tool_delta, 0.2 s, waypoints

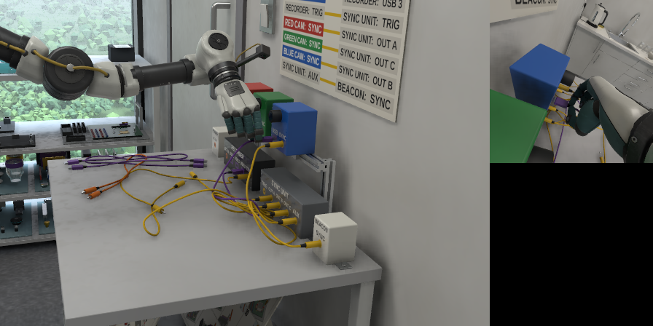R 33 336 1146, 26 97 -2, 27 -9 -96, 0, tips 16 38 107, 19 53 109, 7 45 63, -10 43 56, -22 42 51. Base. Camera 494, 1 31 95, 100 -3 0

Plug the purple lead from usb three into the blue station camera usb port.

R503499499500501500500t503515491i503485490r500500500l501499501 B500500500
